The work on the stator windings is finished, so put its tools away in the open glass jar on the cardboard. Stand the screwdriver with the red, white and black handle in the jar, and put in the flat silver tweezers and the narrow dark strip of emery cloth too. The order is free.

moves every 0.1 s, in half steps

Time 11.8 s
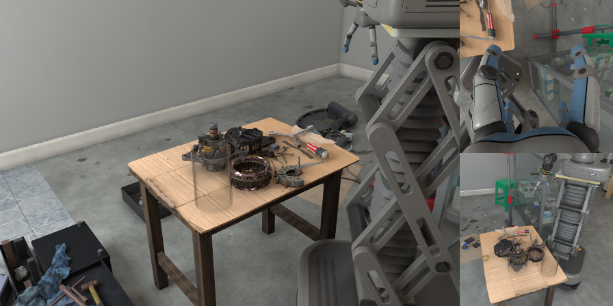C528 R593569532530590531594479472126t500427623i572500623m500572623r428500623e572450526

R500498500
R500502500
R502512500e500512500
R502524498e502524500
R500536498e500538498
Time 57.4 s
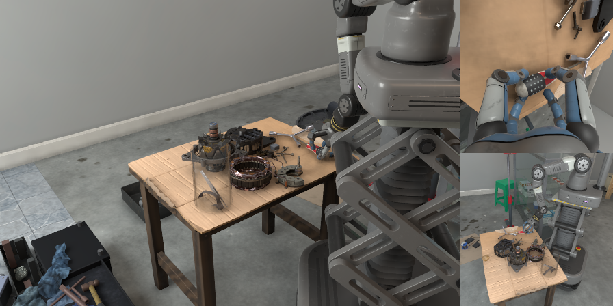C528 R567655547477584549539462584037t500475623i526500623m500526623r474500623e577540531

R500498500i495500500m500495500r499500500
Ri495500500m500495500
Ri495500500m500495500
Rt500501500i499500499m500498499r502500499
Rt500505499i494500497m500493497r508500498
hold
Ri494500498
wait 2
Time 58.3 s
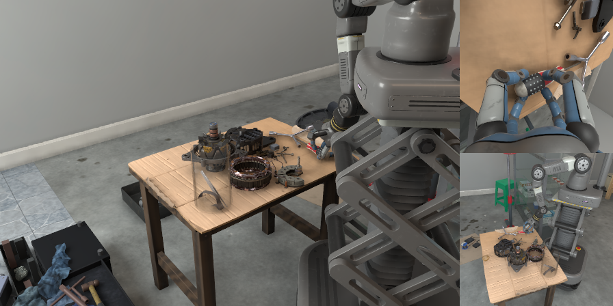C528 R567655547477584549539462584033t500475623i522500623m500521623r475500623e577540531

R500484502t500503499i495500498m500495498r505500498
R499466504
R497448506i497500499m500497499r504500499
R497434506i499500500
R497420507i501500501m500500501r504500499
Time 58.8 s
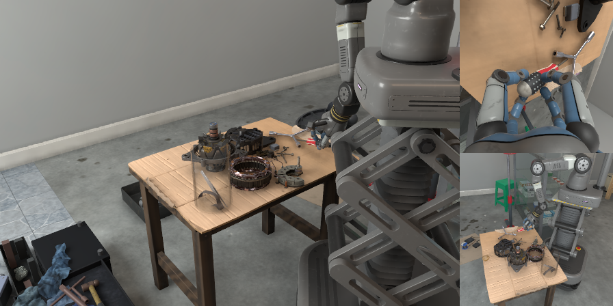C528 R566645548477584549539462584029t500475623i518500621m500517622r475500623e577530533

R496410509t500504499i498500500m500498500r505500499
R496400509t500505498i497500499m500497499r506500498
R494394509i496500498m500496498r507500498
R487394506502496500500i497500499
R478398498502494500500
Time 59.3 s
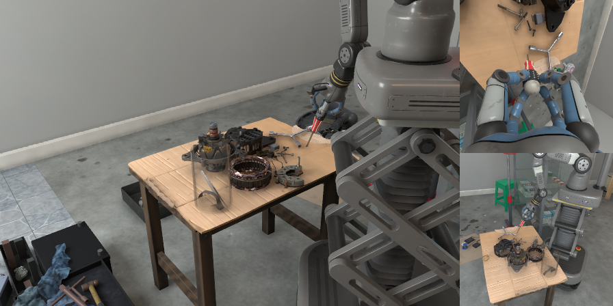C528 R564619550477584549539461584025t500476622i516500621m500515621r476500623e576503531

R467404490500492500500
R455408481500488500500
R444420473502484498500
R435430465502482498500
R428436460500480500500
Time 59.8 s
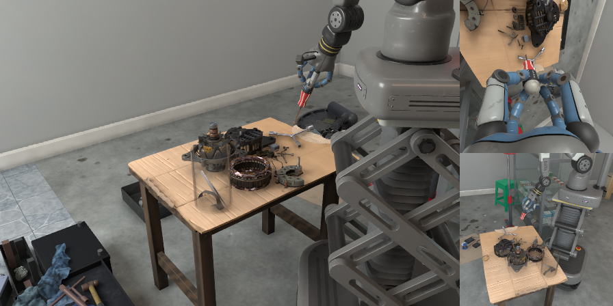C528 R551596544472584547528460587025t500476622i515500621m500515621r476500623e568480516

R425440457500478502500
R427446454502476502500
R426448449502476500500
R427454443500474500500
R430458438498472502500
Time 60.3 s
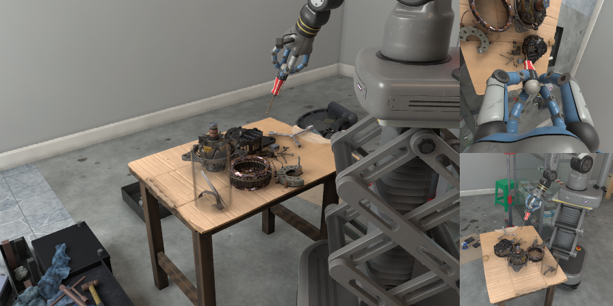C528 R530582530462583540508460591025t500476622i515500621m500515621r476500623e563467497

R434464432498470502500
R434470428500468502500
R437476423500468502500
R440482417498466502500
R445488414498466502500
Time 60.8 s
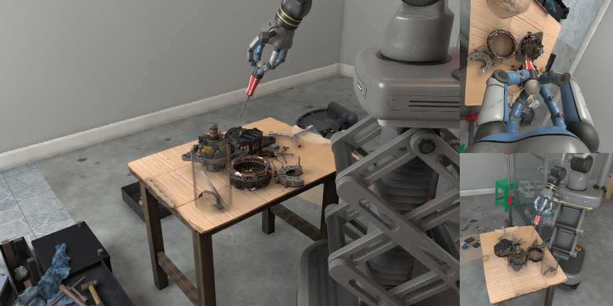C528 R513574509452583527482461590025t500476622i515500621m500515621r476500623e561462483

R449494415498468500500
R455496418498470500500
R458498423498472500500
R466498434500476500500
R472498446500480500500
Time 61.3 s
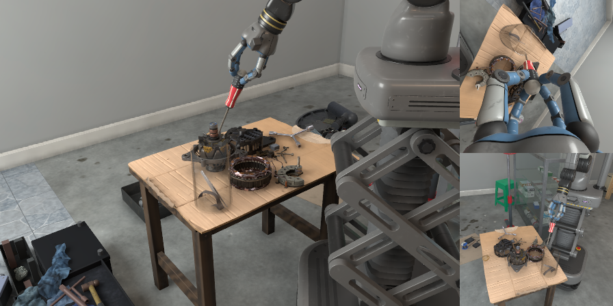C528 R501574487447584513459461583025t500476622i515500621m500515621r476500623e557463474

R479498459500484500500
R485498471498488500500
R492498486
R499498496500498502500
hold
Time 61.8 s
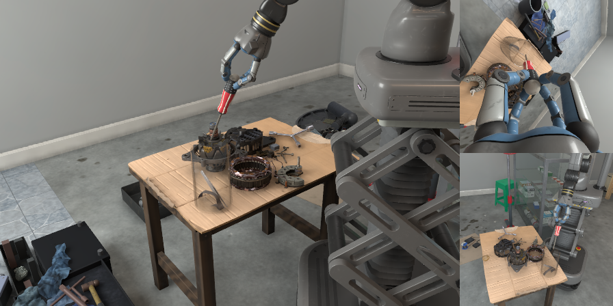C528 R497574480446584508452462579025t500476622i515500621m500515621r476500623e555463472

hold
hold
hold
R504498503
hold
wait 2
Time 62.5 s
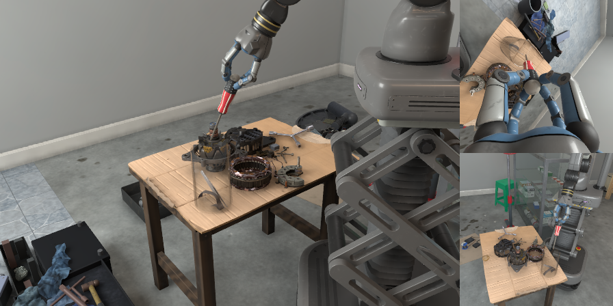C528 R497574481446584508452461579025t500476622i515500621m500515621r476500623e555464472

R487506502499500494500
R473516503497500485500
R461526503496500481500t500504499m501498499r506499498
R456536504496500479500m501498499r506499498
R456550506496502479500m501498499r506499498
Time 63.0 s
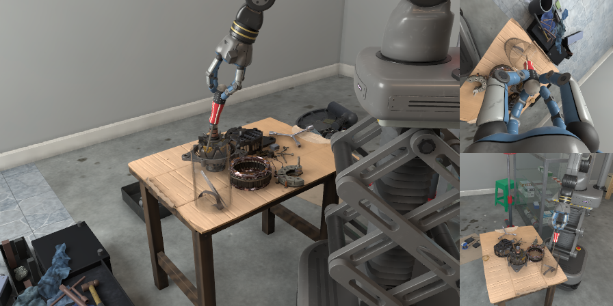C528 R488582481460591506447471580025t500476623i515500621m500515621r476500623e548469473

R458562504496500479500m501498500r506499498
R463570503495500483500m501498500r506499498
R469574504494500487500m501498500r506499498
R479574504496500491500m501498499r506498498
R487568502497498493500m501498499r506498498
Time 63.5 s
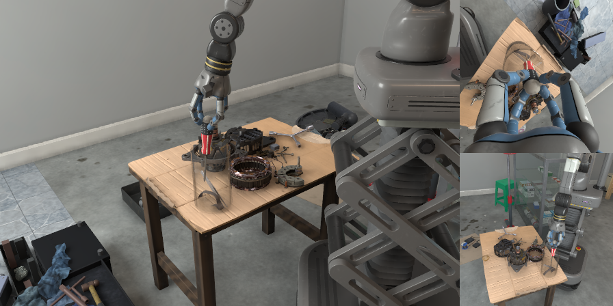C528 R480602482473596502444483581025t500476623i515500621m500514621r476500623e533488475

R494558501m501498499r506498498
R498552502498500500500m501499499r506498498
R500544502m501499499r506498498
R500534500m501499499r506498498
R502524500m501499499r506498498
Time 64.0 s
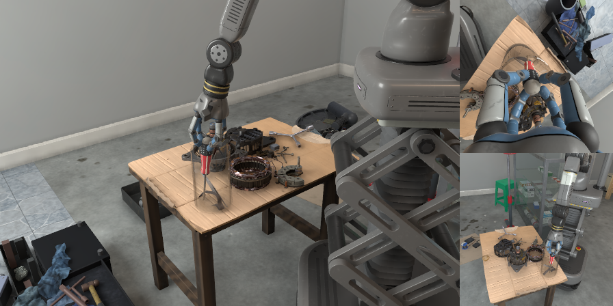C528 R479615482474597501443484581025t500476623i515500621m500514621r476500623e528500476

R502514500m501499500r506498498
R502506500m501499500r506498498
Rm501499500r506498498
Rm501498499r506498498
Rm501498499r505498498
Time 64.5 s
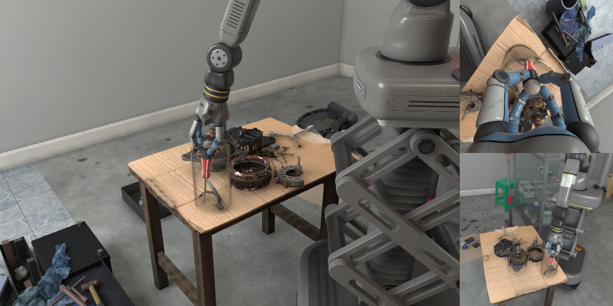C528 R479617482474597501443484581025t500476623i515500621m500514621r476500623e527502476

Rt500503499m501499500r504498499
Rt500501500r501499500
Rt500499500i501500500m500501500r499500500
Rt500497500i504500500m500503500r497500500
Rt500495499i506500500m500505500r495500499
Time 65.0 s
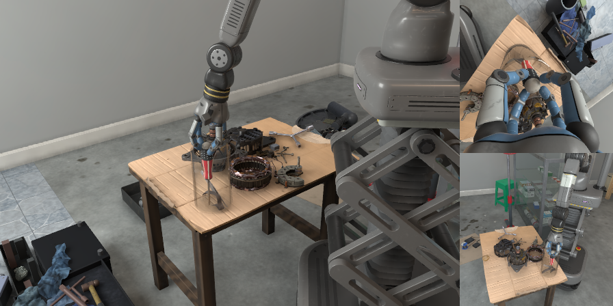C528 R479617482474597501443484581029t500474623i517500621m500516621r474500623e527502476

Rt500496500r496500500
Rt500499500i508500501m500509501r498500500
Ri507500501m500509501
Ri507500502m500508501
Rm500505501
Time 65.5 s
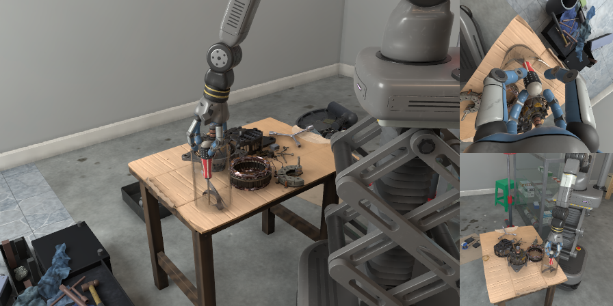C528 R479617482474597501443484581041t500472623i526500622m500526622r471500623e527502476

R502496500
R506482501
R512466500
R518450499500500502500i501500500
R527438497501500504500
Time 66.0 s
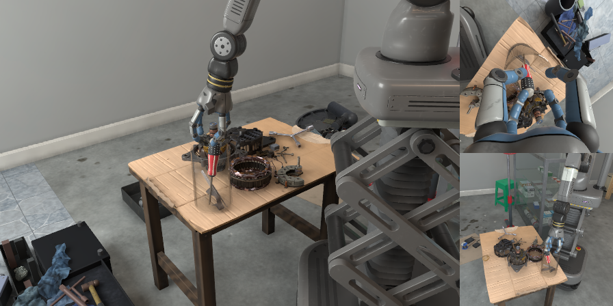C528 R481608481473596501444483581043t500472623i528500623m500528623r471500623e529495476

R542428496504500509500
R556424494508502514500
R566426496510502520500
R570434497510502524500
R564444496504500523500
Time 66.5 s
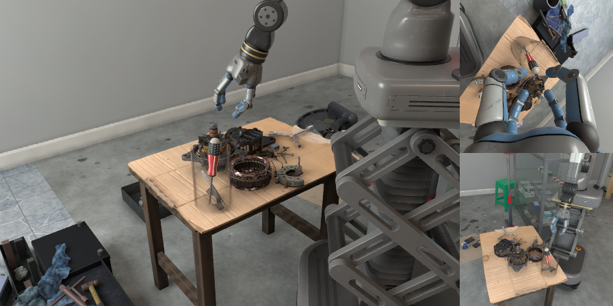C528 R497589480457590509449467580043t500472623i529500623m500528623r471500623e542475473

R552454496503498519500
R539466497499498514500
R529476499498498510500
R516486499499498506500
hold
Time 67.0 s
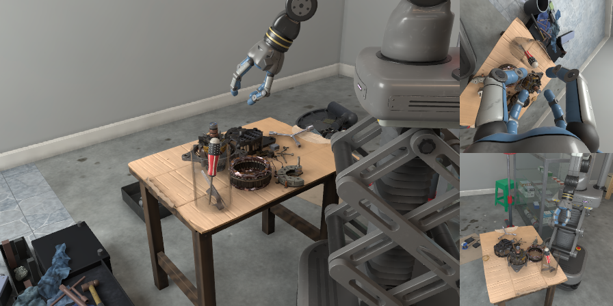C528 R504582479447585508451462579043t500472623i529500623m500528623r471500623e550468473

hold
hold
hold
hold
hold
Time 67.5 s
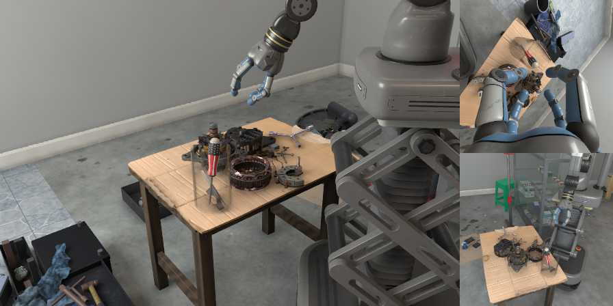C528 R504582479448585508451463579043t500472623i529500623m500528623r471500623e550468473

hold
hold
hold
hold
hold
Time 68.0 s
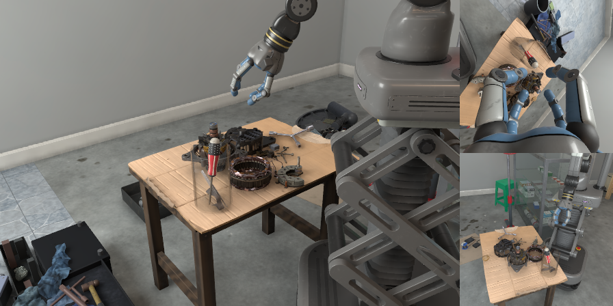C528 R504583479448585508451463579043t500472623i529500623m500528623r471500623e550468473

done
